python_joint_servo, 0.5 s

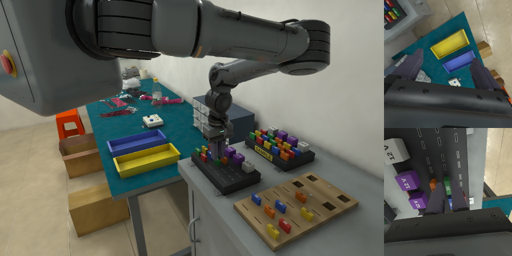R joints 79 38 -108 108 -69 -16 93, 397 -176 80, 0 0 -100, -91 42 0, 18. L joints 149 41 -121 138 -65 37 -152, 320 184 415, 0 0 -100, -42 91 0, 94. Torso joints 723. Base. Camera -226 -577 550, 69 57 -44, 62 -78 -3
right.servo_j([1.371, 0.657, -1.884, 1.882, -1.198, -0.281, 1.631])
right.gripper.move(0.018)
left.servo_j([2.605, 0.719, -2.112, 2.417, -1.137, 0.638, -2.647])
left.gripper.move(0.094)
torso.move(0.723)
base.move(0.000, 0.000, 0.000)

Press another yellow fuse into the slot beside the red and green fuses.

right.servo_j([1.416, 0.960, -1.938, 2.104, -1.179, -0.322, 1.531])
left.servo_j([2.603, 0.719, -2.113, 2.418, -1.136, 0.636, -2.647])
